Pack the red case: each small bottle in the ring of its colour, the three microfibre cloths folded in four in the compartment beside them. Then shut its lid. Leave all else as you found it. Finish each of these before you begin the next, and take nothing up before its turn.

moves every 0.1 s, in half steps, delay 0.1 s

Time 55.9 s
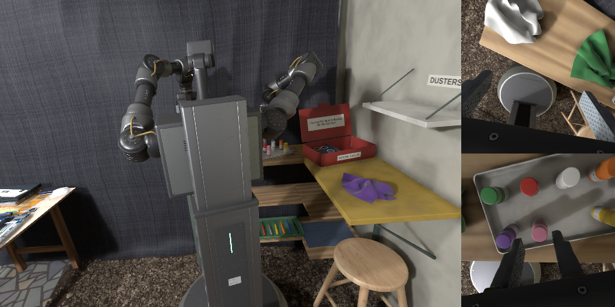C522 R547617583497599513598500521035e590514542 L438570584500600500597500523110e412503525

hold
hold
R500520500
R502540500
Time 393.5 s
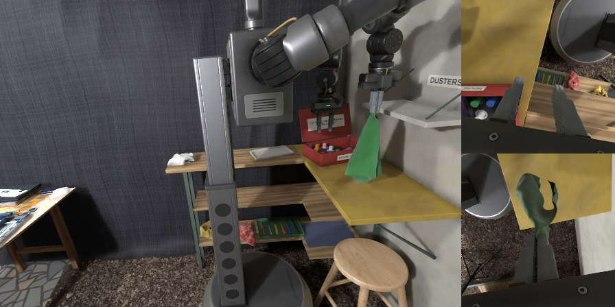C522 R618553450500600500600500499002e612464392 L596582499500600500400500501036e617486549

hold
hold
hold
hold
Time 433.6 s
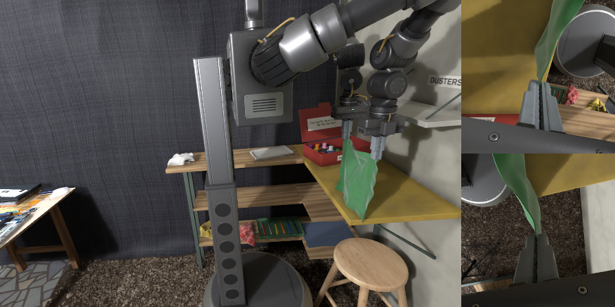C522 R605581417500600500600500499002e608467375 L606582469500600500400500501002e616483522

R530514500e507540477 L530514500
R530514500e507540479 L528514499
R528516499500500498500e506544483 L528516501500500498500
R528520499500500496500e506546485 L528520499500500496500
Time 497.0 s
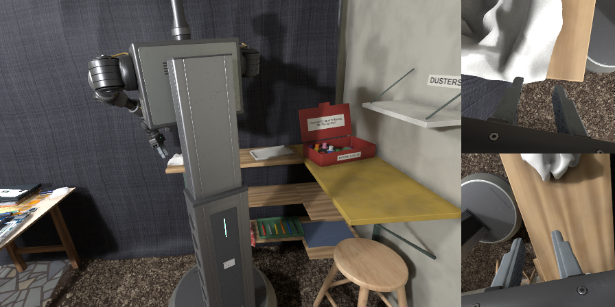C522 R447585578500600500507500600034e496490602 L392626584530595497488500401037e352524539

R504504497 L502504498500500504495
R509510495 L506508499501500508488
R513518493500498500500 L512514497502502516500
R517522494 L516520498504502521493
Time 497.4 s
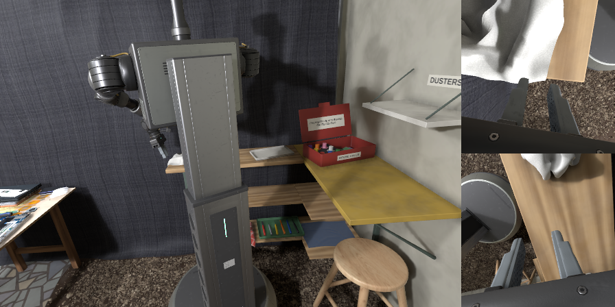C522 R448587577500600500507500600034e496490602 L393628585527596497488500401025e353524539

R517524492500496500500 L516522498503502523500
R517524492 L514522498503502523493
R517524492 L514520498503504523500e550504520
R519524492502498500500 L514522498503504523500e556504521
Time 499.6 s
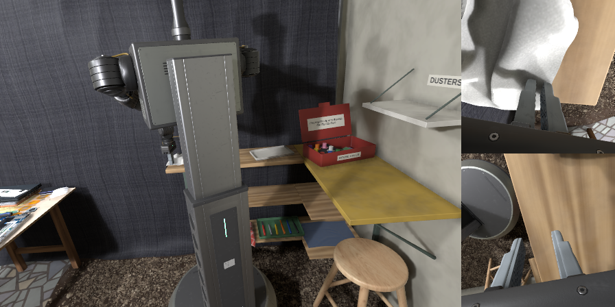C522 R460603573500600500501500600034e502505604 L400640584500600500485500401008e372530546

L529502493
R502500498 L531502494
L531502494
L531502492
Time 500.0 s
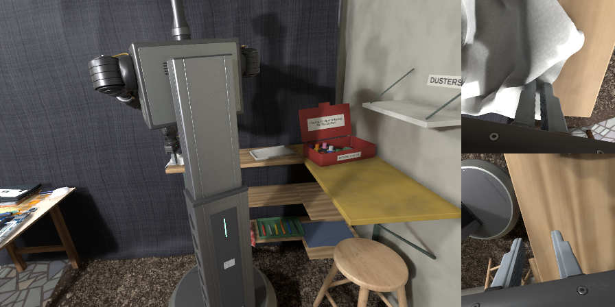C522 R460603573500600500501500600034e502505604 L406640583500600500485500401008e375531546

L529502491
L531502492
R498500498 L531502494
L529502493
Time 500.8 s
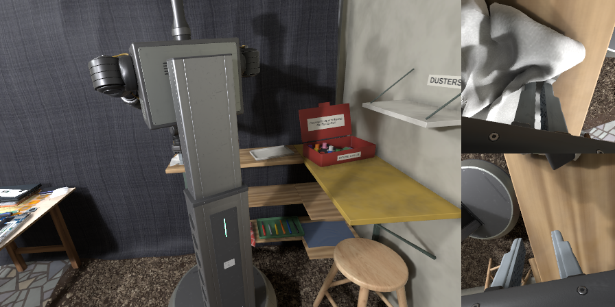C522 R460603573500600500501500600034e502505604 L417640582500600500485500401008e382533547

L511502495
hold
hold
hold
L500494498
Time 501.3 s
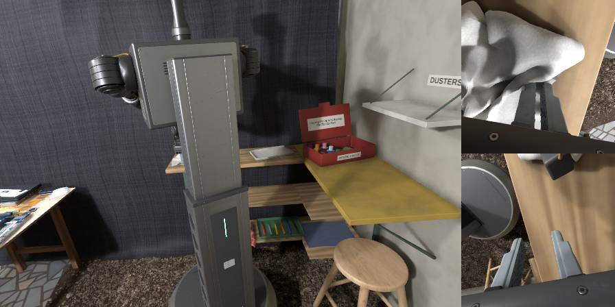C522 R460603573500600500501500600034e502505604 L419640581500600500485500401008e383534547

L498488498500500500503
L496478498
L493474495500500500509
L484474496500494500500
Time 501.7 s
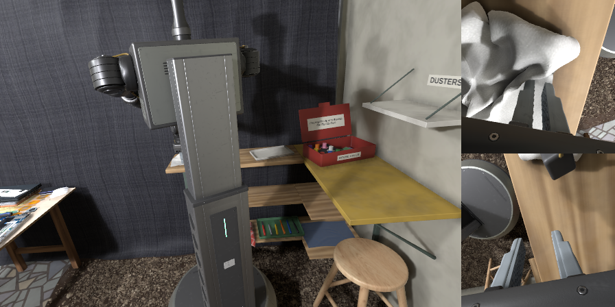C522 R460603573500600500501500600034e502505604 L418637581500600500485500401017e382532547

L476480497500488500508
L468488496500484500500
L460492497500480500507
L458494495500478500500
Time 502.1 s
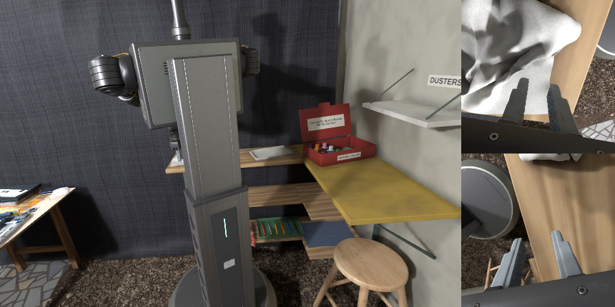C522 R460603573500600500501500600034e502505604 L413633581500600500494500400031e377529547

L458494497500478500504
L466496496500482500500
L474498497500488500500
L486500496500494500500
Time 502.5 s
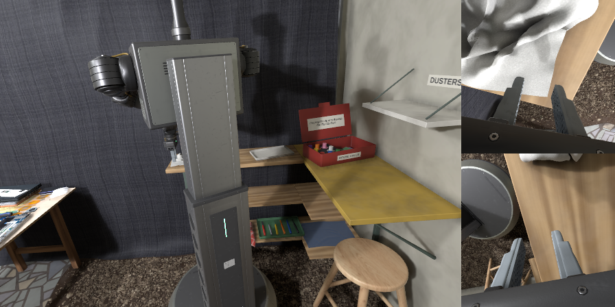C522 R459603573500600500501500600034e502505604 L405632580500600500508500400036e369529545

R502500498 L496500500
hold
L502498498
L500498496
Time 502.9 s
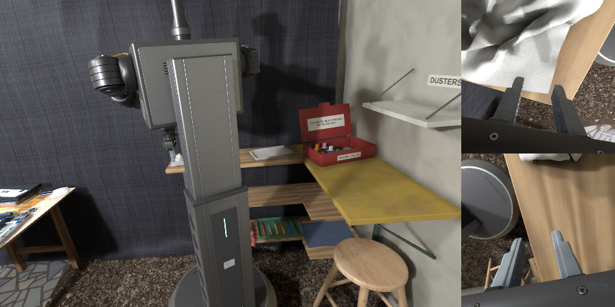C522 R460603573500600500501500600034e503505604 L404632580500600499509499400036e368529545

R498500498
hold
L498504498
L496508498
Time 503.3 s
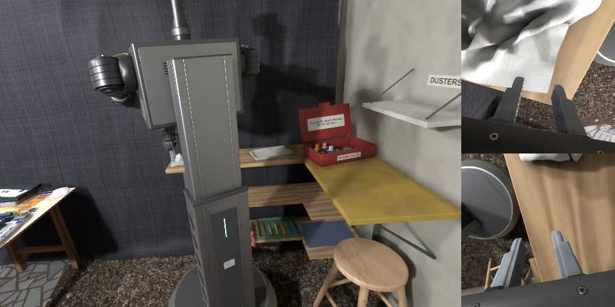C522 R460603573500600500501500600034e502505604 L404632580500600500509500400036e368529545

L493514493500498500500
L489520491500496500500
L487524490
L489524491502498500500
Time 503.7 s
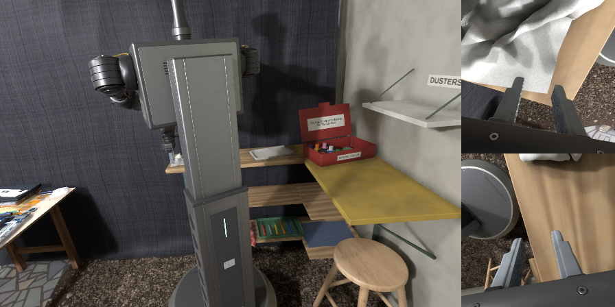C522 R460603573500600500501500600034e502505604 L402636579500600499511499401036e367531544

L493518493502498500500
L498514496
L500510498
L500508498
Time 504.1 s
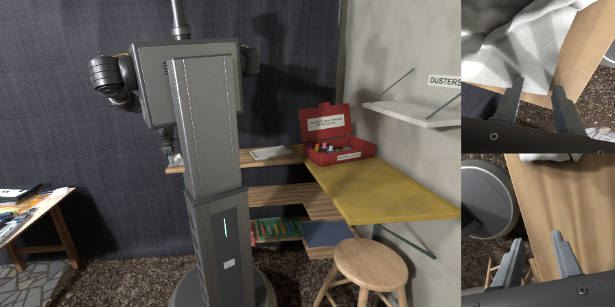C522 R459603573500600500501500600034e502505604 L401639578500600500512500401036e367534543

hold
L500502498
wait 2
L500502498498500500493
hold
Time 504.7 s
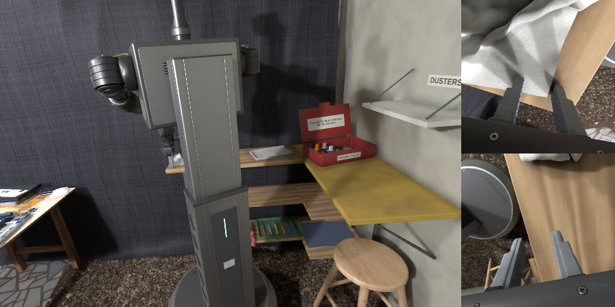C522 R460603573500600500501500600034e502505604 L401640578500600500512500401036e367535542

L500502498500500500500
L500502498
L500502498500500500492
hold
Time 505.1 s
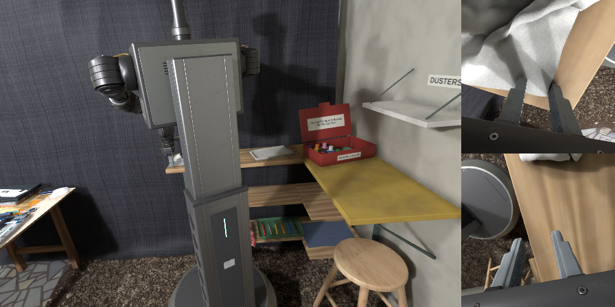C522 R460603573500600500501500600034e502505604 L401640578500600500512500401023e367535542

hold
hold
L500502496498500500492
hold
hold
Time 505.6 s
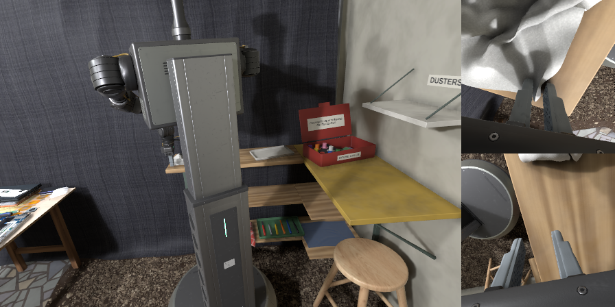C522 R460603573500600500501500600034e502505604 L401640578500600500512500401013e367535542

L500502496500500500500
L500502498500500500495
hold
hold
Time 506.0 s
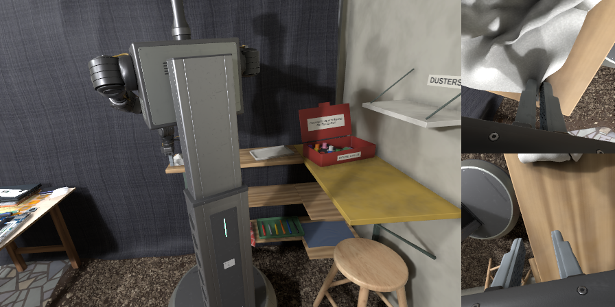C522 R460603573500600500501500600034e502505604 L401640579500600500512500401006e367535542

hold
L500502496500500500495
hold
hold
L500502498
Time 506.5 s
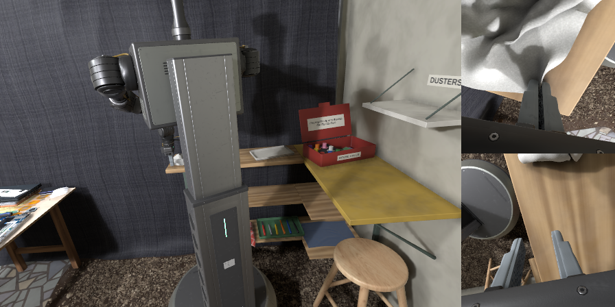C522 R460603573500600500501500600034e502505604 L401640578500600500512500401003e367535542

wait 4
L496496498500502500500
L494490499
L488480501500504500500
L486474502500506500500
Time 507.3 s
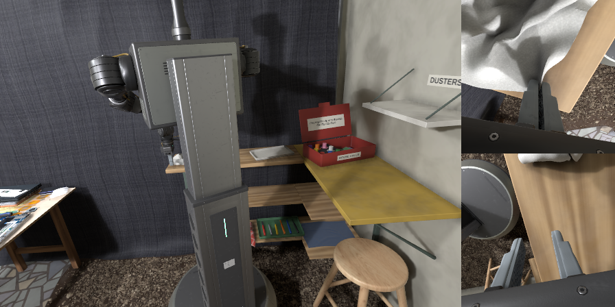C522 R460603573500600500501500600034e502505604 L400639579500600500511500401003e366534542

L480472502500506500500
L475472503500506500500
R502500498 L471474505e480470500
L467474508500504500500
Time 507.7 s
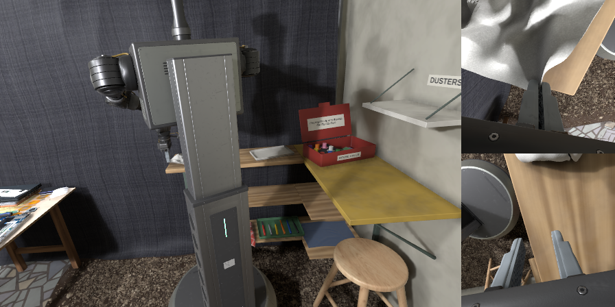C522 R460603573500600500501500600034e502505604 L396633579500600500507500400003e362530542

L465476508500504500500
L463478508500504500500
L463482506500504500500
L463484506500504500500
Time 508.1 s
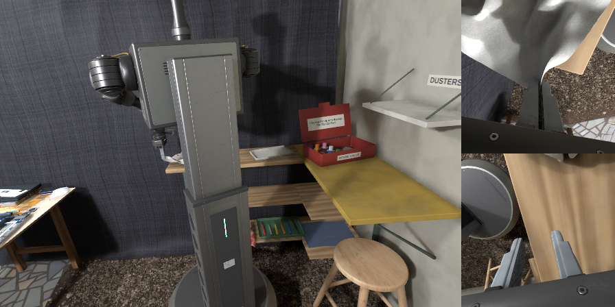C522 R460603573500600500501500600034e503505604 L389628581500600500504500400003e358524542

R498498498 L463490506500504500500
L463496506500504500500
L463502504
L463506504500502500500
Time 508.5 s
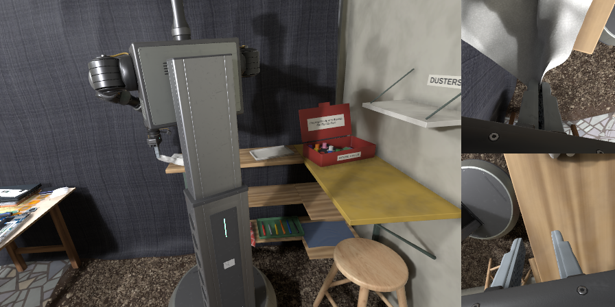C522 R460603573500600500501500600034e502505604 L381627583500600500502500400003e354522540

L463508504500504500500
L464510502
L471508503
L480506502500502500500
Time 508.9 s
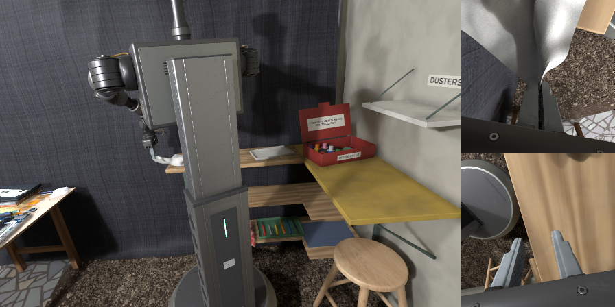C522 R460603573500600500501500600034e502505604 L374629584500600500500500400003e352523539

L490502501
hold
hold
hold
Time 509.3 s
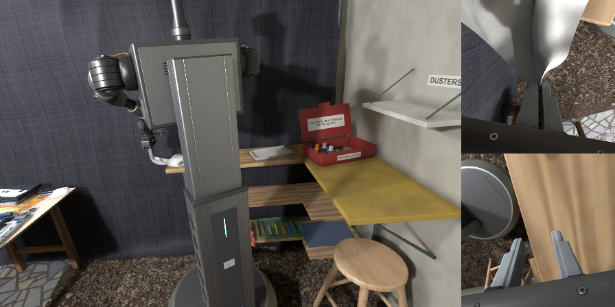C522 R460603573500600500501500600034e502505604 L372629584500600500499500400003e352523539

hold
hold
L502500498
hold
hold
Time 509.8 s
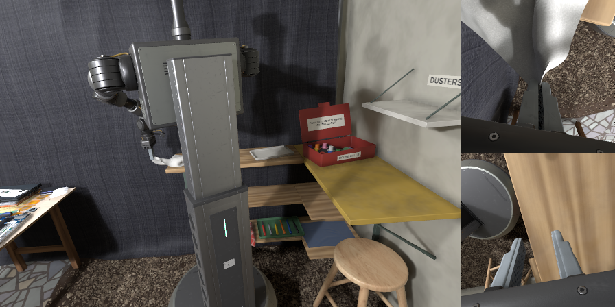C522 R460603573500600500501500600034e502505604 L372629584500600499499499400003e352523539

hold
R490506499500496500500
R480512500500492500500
R466520502500488500500
R455526503500486500497
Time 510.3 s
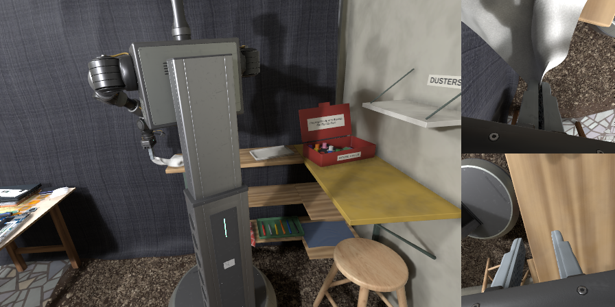C522 R457605574500600500498500600034e501506604 L372629584500600500499500400003e352523539

R449528502500486500500
R449528504502486500500e453516488
R451526504502484502496e455516487
R451528502500484502497e459516487
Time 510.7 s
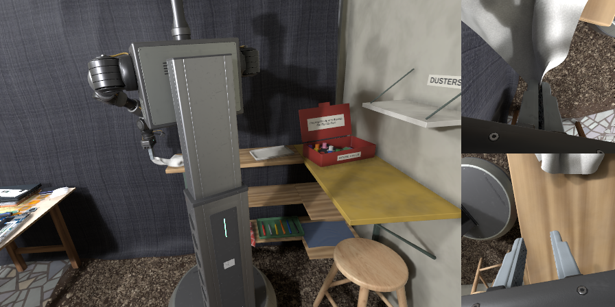C522 R447610575500600500487500599030e492510602 L372629584500600500499500400003e352523539

R453528502500486500500e463520488 L502500498
R453526504502486500500e461518485 L502498500
R451526504502484500500
R451528502500484500496
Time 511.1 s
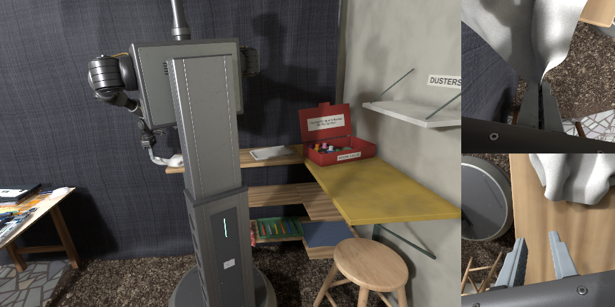C522 R437616576500600500477500597028e484513599 L372629584500600500499500400003e352523539

R451530502500484500500
R453530504500486502500
R459530503500484502500
R467532504502484500497 L500500498
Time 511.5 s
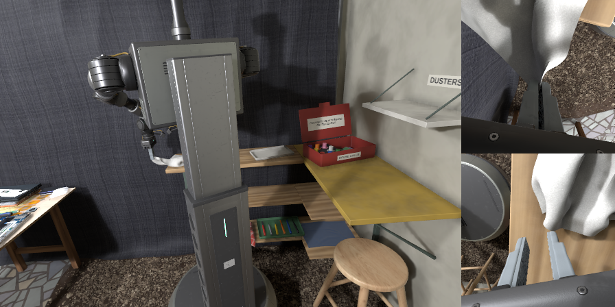C522 R427622577500600499466501594024e475518595 L372629584500600500499500400003e352523539

R476532501502482500500
R484532502500484502500
R490526503500486502500
R490520501502490500500 L500498498
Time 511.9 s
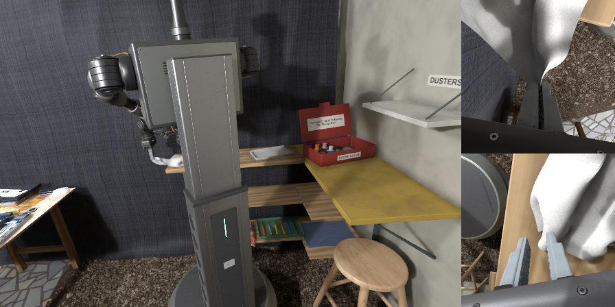C522 R422629578500600499455501589021e470522591 L372629584500600500499500400003e352523539

R494510499502494500500
R498504500
hold
hold
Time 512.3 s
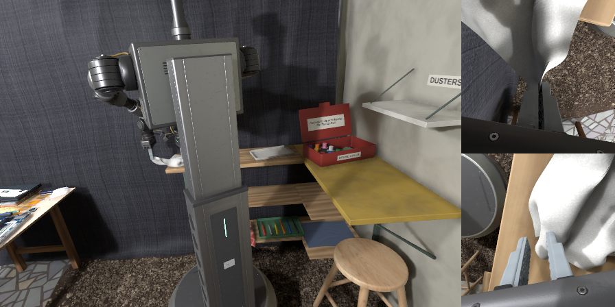C522 R421631578500600500452500588021e468524590 L372629584500600500499500400003e352523539

hold
hold
hold
R502498498
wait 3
R503500494500502500497
R503502488500502500492
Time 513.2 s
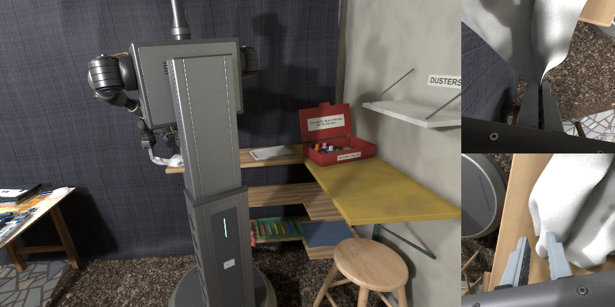C522 R421631578500600500452500588021e469524590 L372629584500600500499500400003e352523539

R506506485500504500500
R506510483500504500500
R506516485500504500500
R503522490e493512493
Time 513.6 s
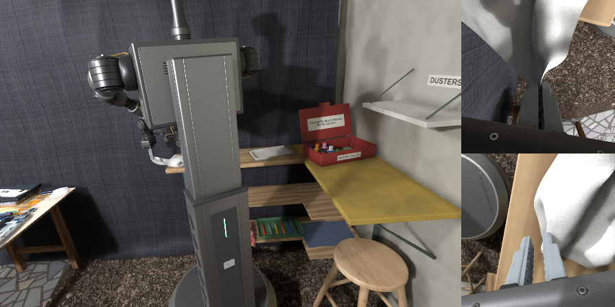C522 R422632576500600500454500589013e469525590 L372629584500600500499500400003e352523539

R501526494
R500524498
R500520498
R500516498
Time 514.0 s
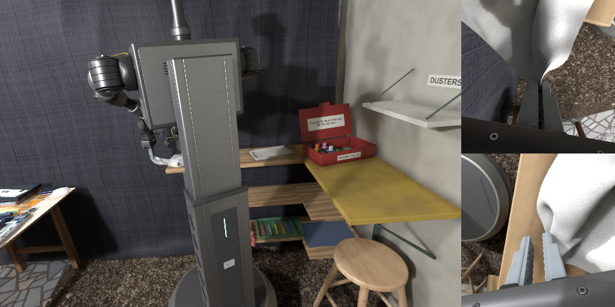C522 R423637574500600500455500589013e468528589 L372629584500600500499500400003e352523539

R500510498
hold
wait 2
R500498500
R498498504500502500505
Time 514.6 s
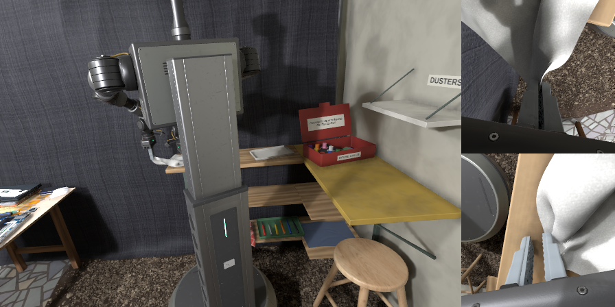C522 R423639574500600500455500589013e468530588 L372629584500600500499500400003e352523539

R497500508
R495500507500500500508
R495500509
R495500509500500500504
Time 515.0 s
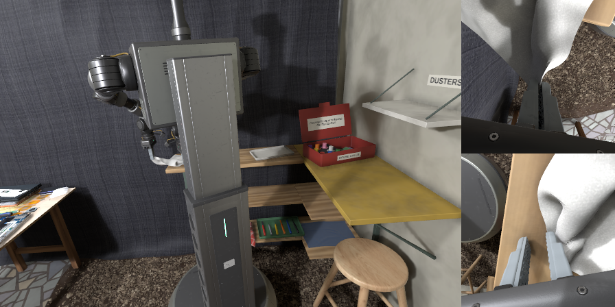C522 R422639576500600500455500590021e468530588 L372629584500600500499500400003e352523539

R495500509
R495500509
R497502506
R500504502e504510498
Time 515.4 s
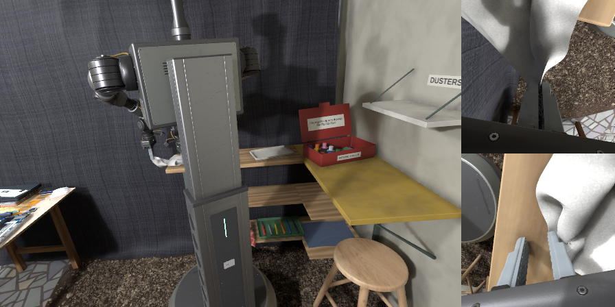C522 R421639578500600500455500590025e467530587 L372629584500600500499500400003e352523539

R500506500
hold
hold
hold
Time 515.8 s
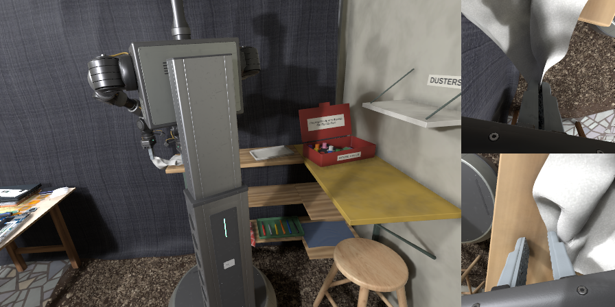C522 R420639579500600500455500590025e467531587 L372629584500600500499500400003e352523539

hold
hold
hold
R503504494
